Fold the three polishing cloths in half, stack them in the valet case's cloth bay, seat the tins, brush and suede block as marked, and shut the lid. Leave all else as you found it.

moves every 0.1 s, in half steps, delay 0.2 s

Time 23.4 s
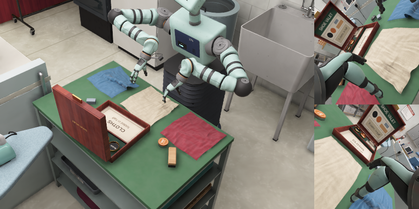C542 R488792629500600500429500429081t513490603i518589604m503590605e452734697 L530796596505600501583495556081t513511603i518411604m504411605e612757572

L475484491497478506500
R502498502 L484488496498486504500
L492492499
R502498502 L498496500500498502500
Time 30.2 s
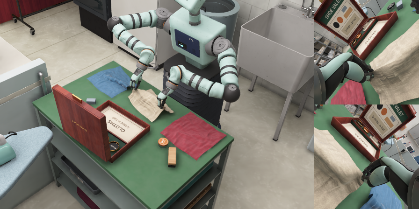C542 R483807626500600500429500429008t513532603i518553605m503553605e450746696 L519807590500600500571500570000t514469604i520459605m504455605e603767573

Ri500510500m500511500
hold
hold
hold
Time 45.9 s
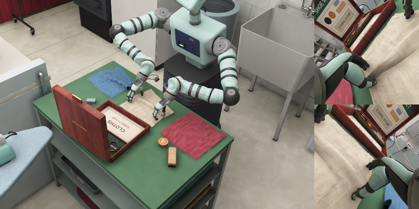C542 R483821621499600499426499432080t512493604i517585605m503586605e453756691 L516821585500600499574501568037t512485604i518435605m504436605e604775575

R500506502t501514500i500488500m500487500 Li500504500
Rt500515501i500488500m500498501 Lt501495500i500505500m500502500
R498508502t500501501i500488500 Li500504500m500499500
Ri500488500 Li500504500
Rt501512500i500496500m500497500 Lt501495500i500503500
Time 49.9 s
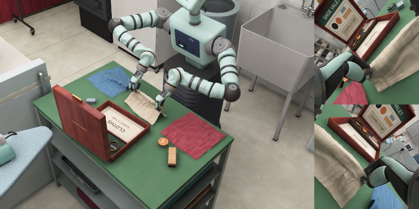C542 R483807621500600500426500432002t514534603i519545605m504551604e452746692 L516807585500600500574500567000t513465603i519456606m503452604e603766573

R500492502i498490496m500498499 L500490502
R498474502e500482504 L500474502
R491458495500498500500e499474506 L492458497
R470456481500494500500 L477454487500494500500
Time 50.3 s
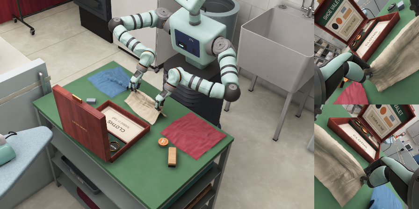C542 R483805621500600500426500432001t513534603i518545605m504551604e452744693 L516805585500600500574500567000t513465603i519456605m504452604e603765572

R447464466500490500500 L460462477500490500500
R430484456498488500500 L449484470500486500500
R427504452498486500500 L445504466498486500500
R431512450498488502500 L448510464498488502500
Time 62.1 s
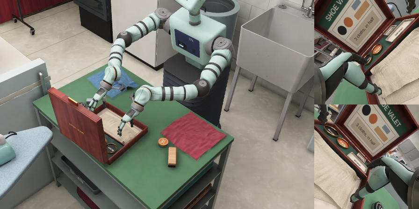C542 R436804577486598484438479424081t513489603i518588605m503590605e465758676 L474806543491599488563515576077t513505604i518416605m504414605e567768582

R504466535505500494500 L496500514522500480500
R503472527505500494500 L498508514518500486500
R504482519 L500516514511500491500
R503490510 L503528510
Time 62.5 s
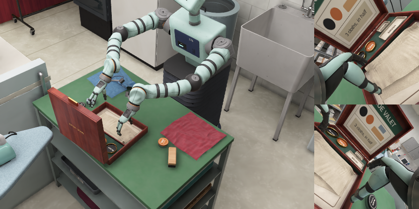C542 R436797584490599488438484423081t513489603i518588605m503590605e459753682 L473807546505600506563492577077t513505604i518416605m504416605e557763588

L506532505500500498500
L506528503
L504522502
L504516504
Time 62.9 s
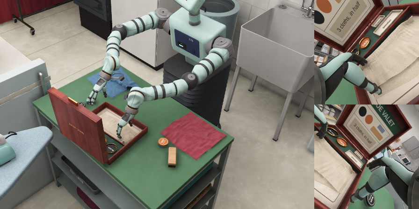C542 R436796585491599489437486423081t513489603i518588605m503590605e458751683 L473814548508599510563487577077t513505604i518416605m504416605e553764591

L507512507
L511506513
L516500518
L520500518m500502500e524506483
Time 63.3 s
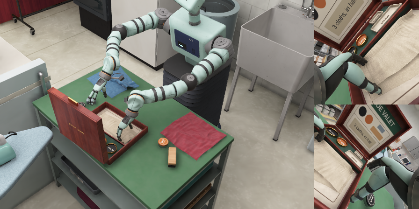C542 R436796585491599489437486423081t513489603i518588605m503590605e458751683 L473818548508599509563488577077t513505604i518416605m504415605e552766592

L518498518m499504501
L516494518
L514488516m499504501
L509472511
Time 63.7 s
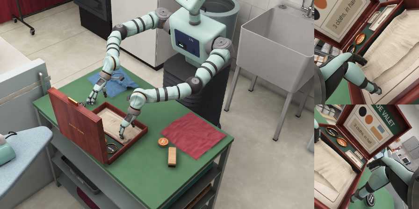C542 R436796585491599489437486423081t513489603i518588605m503590605e458751683 L476818551508599509563488577077t513505604i518416605m503415605e558768588

L504454504m500501500
L504446504500500502500m501499500
L508446503498500504500
L512442503491500507500
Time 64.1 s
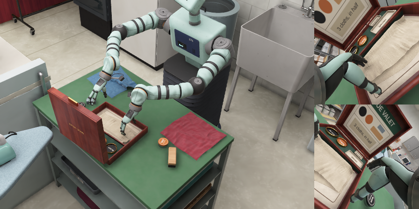C542 R436796585491599489437486423081t513489603i518588605m503590605e458751683 L477811553508599509563488577075t513505604i518416605m503418606e561767586

L514438504485500512500
L511448505487500513500
L509462505491500509500
L506480503494500503500
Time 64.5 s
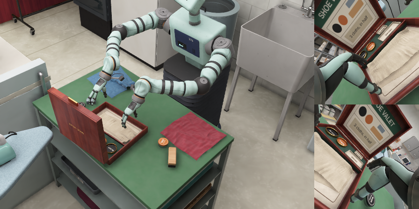C542 R436796585491599489437486423081t513489603i518588605m503590605e458751683 L479798553500600500563500577076t513505604i518416605m504417606e568763581

L502492502
hold
L502496502
hold
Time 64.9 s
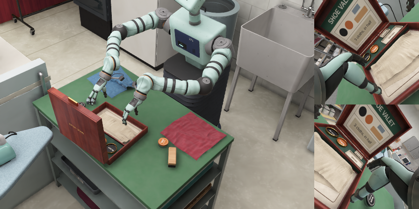C542 R436796585491599489437486423081t513489603i518588605m503590605e458751683 L479796553498600497563503577076t513505604i518416605m504417606e569762580

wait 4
R502496502
R502496500
hold
hold
hold
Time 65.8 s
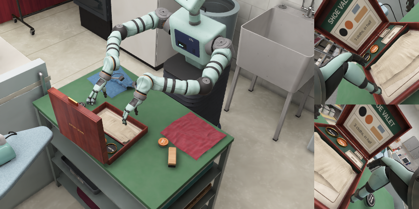C542 R436796585491599489437486423081t513489603i518588605m503590605e458751683 L479796553498600497563503577076t513505604i518416605m504417606e569762580

R501496524502500500500 L500494522t500505499i500495500m500494500
R501494546 L497492544i500494499
R498490570502502498500 L492490568502502500500t500504499i500496499
R498488588502504496500 L491490583502504500500
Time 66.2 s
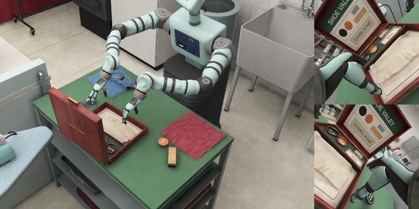C542 R436796588491599490437486423081t513489603i518588605m503590605e457751685 L479795556498600497563503577081t513508604i518413605m504414606e569762580

R499488599502504496500 L490488593500504498500
R499488602504504496500 L491488598500504498500m500499500e472492513
R498486604505504494500 L489486599502504500500
R498488604505504494500e482476589 L491488600502504498500
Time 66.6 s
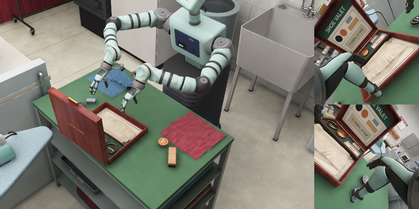C542 R435794610492599491435489425081t513489603i518588605m503590605e446747706 L476793577499600497566503575081t513510603i518411604m504411606e566762582

R498488604504504496500 L491488600502504498500
R498486604504504496500 L491488598502504500500
R498488604504504496500 L489486597500504500500
R499488602504504496500 L489488597500504498500
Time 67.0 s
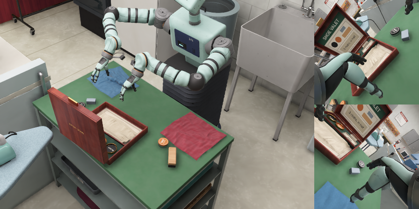C542 R435792630495600493433491426081t513489603i518588605m503590605e443743722 L474792596499600498567502574081t513510603i518411604m504410606e560760585

R499486602504504496500 L491488598502504498500
R498486604506504497500 L491488598
R501486603505504494500 L491486598502504500500
R501488601505504494500 L493486598502506500500
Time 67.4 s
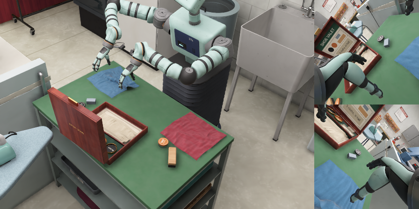C542 R434789656497600496430495428081t513489603i518588605m503590605e447737749 L471789621500600499570501572081t513510603i518411604m504410606e548756595

R499488595504504496500 L494488592
R498488586 L493490580502502498500
R499490564504502498500 L495490560502502498500
R501494542 L498492540500502500500
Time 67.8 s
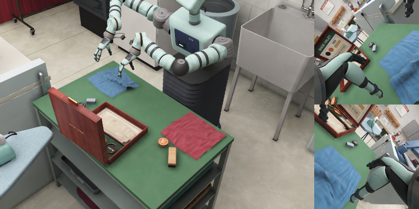C542 R433787677499600498429498430081t513489603i518588605m503590605e457731768 L468788642501600500572500570081t513510603i518411604m504410606e539752606

R502494520 L500496518
hold
R502496500
L504496500
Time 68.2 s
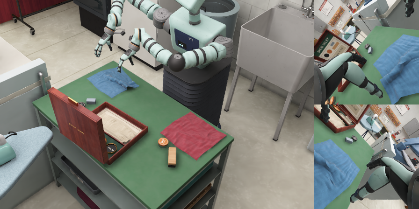C542 R433787683500600500428500431081t513489603i518588605m503590605e461729772 L468787647501600500572500569081t513510603i518411604m504410606e537751610

hold
hold
hold
hold
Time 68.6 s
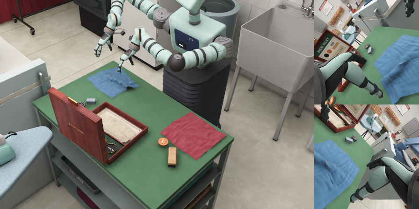C542 R433787683500600500428500431081t513489603i518588605m503590605e461729772 L468787647501600500572500569081t513510603i518411604m504410606e536750610

hold
hold
R504496498 L504496496
R504496496
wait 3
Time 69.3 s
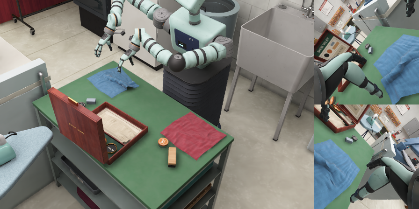C542 R433787683500600500428500431081t513489603i518588605m503590605e460729772 L468787647501600500572500569081t513510603i518411604m504410606e537750609

L515508506502508498500
R504498502 L529524509505514494500
R504502500500502500500 L541538511507520491500
R504504500 L551548514507526489500
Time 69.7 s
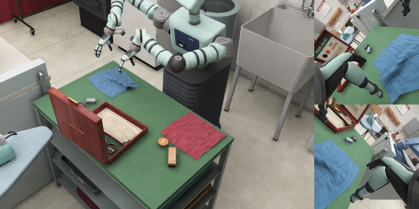C542 R433787683500600500428500431081t513489603i518588605m503590605e460729772 L470789648502600501575498566081t513510603i518411604m504410606e537751608

R504504502 L557554516508530487500e525558475
R504502502 L557556516510532485500e527562479
R504502502 L551556516510530485500e526558483
R504502500 L541554513508524487500e523554491
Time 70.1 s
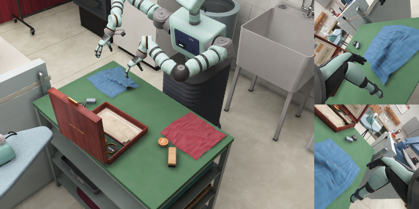C542 R433789683500600500427500431081t513489603i518588605m503590605e461729772 L482802651513599506588486546081t513510603i518411604m504410606e544764601

R504500500 L527554509505514492500
L515552506
L508540503
L504526500
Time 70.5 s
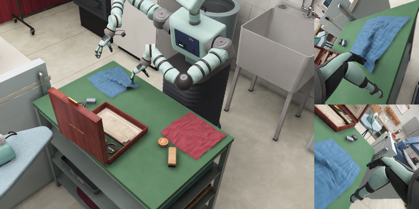C542 R433789684500600500427500431081t513489603i518588605m503590605e460730772 L488813653520598507591479535081t513510603i518411604m504410606e547773600

L506516505
L507510513
L511508525
L516506540
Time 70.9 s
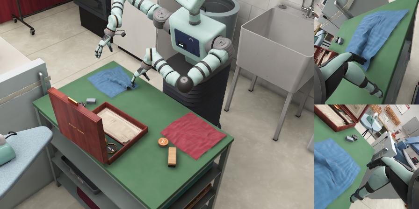C542 R434789684500600500427500431081t513489603i518588605m503590605e460729772 L489819655519598507591480535081t513510603i518411604m501408605e549778601

L517504550m505506502
L518502552m507510503
L517490544m508512503
L515474532m508514503
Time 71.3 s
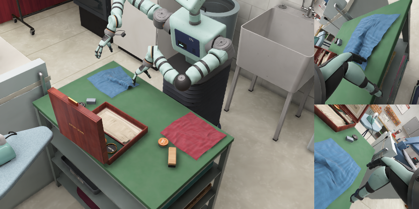C542 R433790683500600500427500431081t513489603i518588605m503590605e460730772 L492819663518598506591481536081t513511603i518411604m499402603e545777605

L506454515m503506501e487476505
R504496498 L494440497500500500500m499498500e488464499
R504500498 L474442477497488506500m497496499e488458497
R502504500 L456446461493476509500e490458499
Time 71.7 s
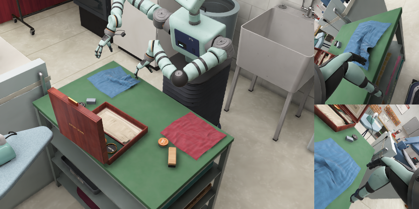C542 R433789684500600500427500431081t513489603i518588605m503590605e461730772 L493812667519598507591479535081t513510603i518411604m506415606e542773607

R502508500 L443450449492470513500m499498500
R502508500 L436452444490470515500
R504506500 L438456447490470515500
R504504500 L443460451492472513500
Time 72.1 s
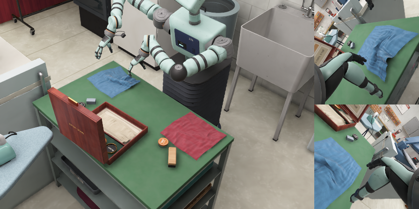C542 R433791684500600500427500431081t513489603i518588605m503590605e460730772 L481801658511599505585488552081t513510603i518411604m504410605e540764607

R504504500 L458468463493480511500
R504502500 L473478475495488509500
L487488487497494506500
L498494496
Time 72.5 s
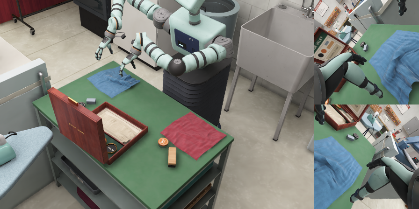C542 R434793684500600500427500431081t513489603i518588605m503590605e460730772 L469794648501600500574499567081t513510603i518411604m504410606e537756609

R502496500
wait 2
R500514496t500504501i500497501m500497500 L500514498t500498501i500504502m500503500e500522504
R497536492t500507502i500498501m500499500 L495534493i500506502m500501500
R493556487500502500500t500511503i500495502m500497501 L489556491t500492502i500509502m500503500
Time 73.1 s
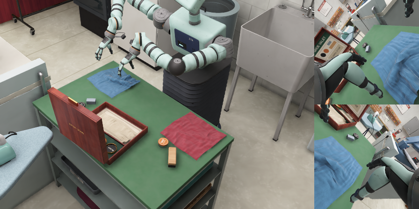C542 R433794683500600500427500431081t513489603i518588605m503590605e459731771 L468794647500600500573500568081t513510603i518411604m504410606e537758609

R492570485t500501500i500499500m500497500 L487572489t500497501i500501500m500503500
R491576487498500502500t500504501i500498501m500498500 L487576489498500502500t500494501i500502500
R493572489t500509501i500496501m500497500 L489574491t500501500i500497500
R499558494t500497499i500503499m500499499e481528472 L496558496
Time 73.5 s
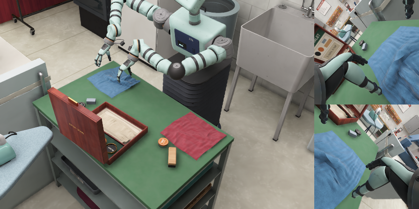C542 R432806681500600500427500432075t513497605i517583606m503587606e455735767 L465806645501600500573499568077t513505605i518418606m504413605e538765610

R502540498 L502540498
R502526498500502502500m500501500 L504526500
R502518500 L502516500t500501500
L502508500
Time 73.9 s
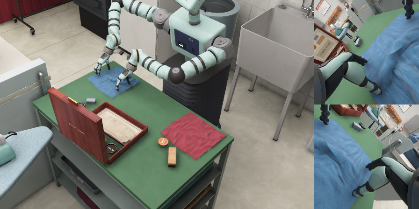C542 R430820679500600499427499432076t513496605i517584606m504585605e451742762 L463820644500600499573501568078t513506605i518415606m504415605e539773612

R504504502
R502504500t500498500 L502504500i500499499
hold
Rt500502500i500498500m500497500 Lt500498500i500499499m500503500
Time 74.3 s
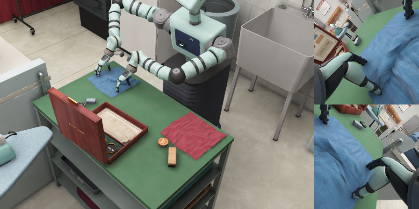C542 R430821679499600499426498432078t513495605i517585605m503586605e451743761 L463821644499600499573501568078t513506605i518415606m504415605e539774613

R502506502t500508500i500492500m500492500 L502506500t500492500i500505499m500508500
Rt500511500i500489500m500488500 Lt500488500i500508499m500512500
R502506502t500512500i500489500m500496501 L504506500t500487501i500509500m500509501
Rt500501501i500489500m500501501 Lt501500501i500511500m500500501
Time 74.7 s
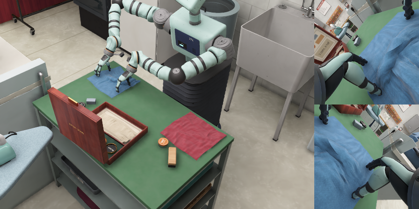C542 R430821679499600499426499432074t513495604i517580606m503585605e451743761 L463821644499600499573501568076t512505604i518417606m504416605e539774613

R500508500i500489500 L502508500i500512500
Rt500499500i500489500 Li500511500
Rt500509501i500497500m500498500 L502510500i500512500
R502510502t501528500i500487498m500492500 Lt501485501i500509499m500506500
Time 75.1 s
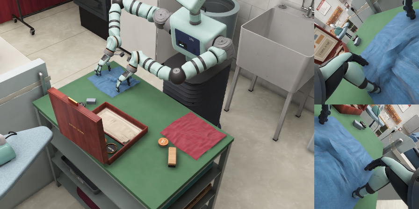C542 R430821679499600499426498432067t512497605i517570606m503583605e451743761 L463821644499600499573501568067t512503605i518428605m504417605e539774613

Rt503546494i500476494m501485499 Lt502466499i499520497m500512500
Rt504551490i500472492m501482499 L504512500t503450491i499529492m500518498
R496512498t504550487i500482493m500484498 Lt504452489i499523492m500518498
Rt505544481i499487494m500485496 Lt505455486i500514495m500514498
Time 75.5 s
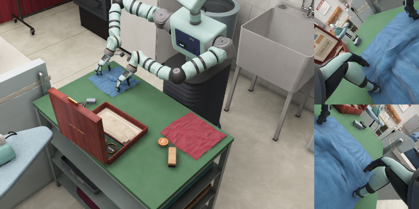C542 R432821680499600500426499432046t512504605i517551602m504574605e451743761 L464821645500600499573501568052t511498606i517443604m504423605e539774613

Rt503521488i499488497m500484497 L491514487498500502500t506460481i500513496m500518497
Rt503514494i500491500m500490500 Lt504479490i500509499m500513498
Rt503509497i501494501m500497501 Lt502487495i500507500m500508500
Rt502504499i500497501m500501502 Lt502492498i500504501m500503501
